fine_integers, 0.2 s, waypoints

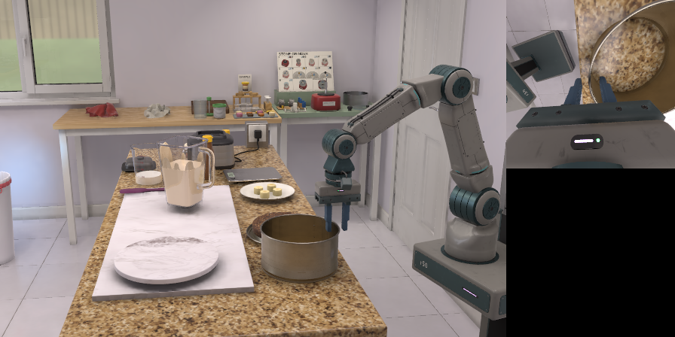R 524 -2 105, 0 0 -100, 98 -20 0, 33. Base. Camera 1266 1238 669, -36 -89 -27, -93 38 -1
52354,-235,10542,-24362,-19799,55,3298,0,0,0

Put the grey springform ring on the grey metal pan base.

52294,-149,7733,-24369,-19810,31,3298,-1,0,0
